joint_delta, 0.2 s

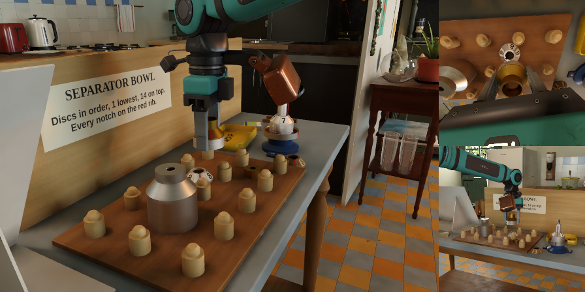R joints 37 -5 110 0 75 148, 490 -323 97, 0 0 -100, -8 -100 0, 56. Camera 334 259 306, 21 -91 -35, -98 -22 -1

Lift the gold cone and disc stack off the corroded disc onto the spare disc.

R498506502500493502490
